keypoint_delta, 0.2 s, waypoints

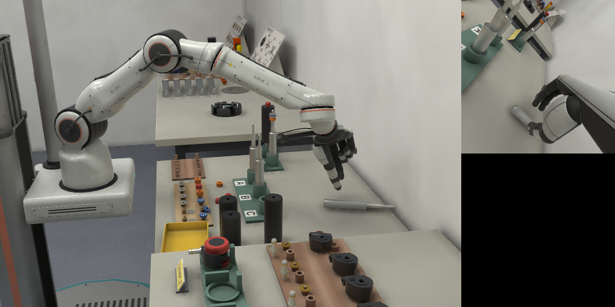R 287 601 1378, 32 95 -2, 16 -3 99, 41, tips 21 36 177, 34 97 178, 9 98 178, -14 57 94, -30 55 85. Base. Camera 701, -1 35 94, 100 3 0

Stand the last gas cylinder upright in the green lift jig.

R535516502485504497488503505t500500500i500500500m500500500r500500500l501500500 B500500500
